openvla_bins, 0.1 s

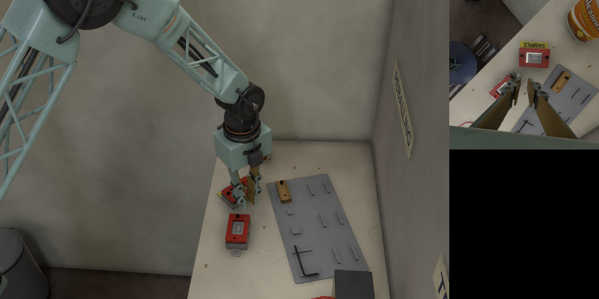R 62 132 1311, 8 74 67, 84 -41 34, 20. Camera 1059, -9 -73 -67

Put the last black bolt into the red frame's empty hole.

137 121 134 126 107 108 29
